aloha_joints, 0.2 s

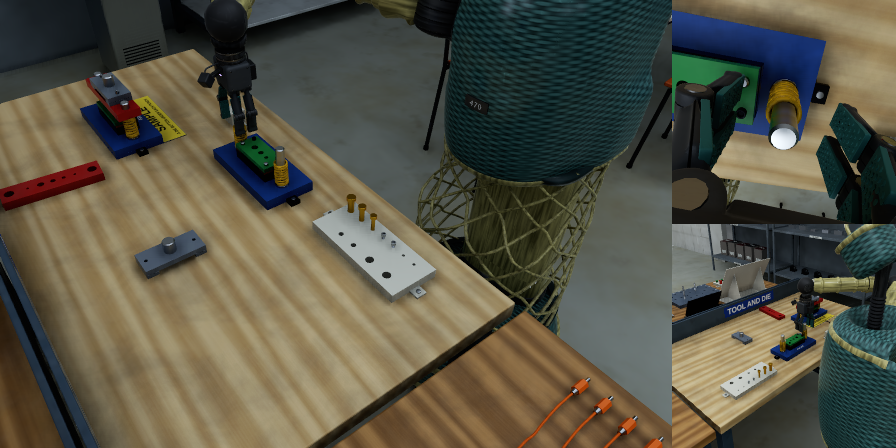R joints 101 77 83 125 -85 -92 60, 567 -383 923, 0 0 -100, -19 -98 0, 72. Torso joints 560. Base. Camera 1162 624 1632, -50 -56 -67, -75 66 1
[1.771, 1.337, 1.454, 2.189, -1.485, -1.609, 1.039, 0.64, 0.560, 0.000, 0.000, 0.000]

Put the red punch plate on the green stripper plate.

[1.830, 1.324, 1.472, 2.165, -1.430, -1.663, 1.031, 0.64, 0.560, 0.000, 0.000, 0.000]
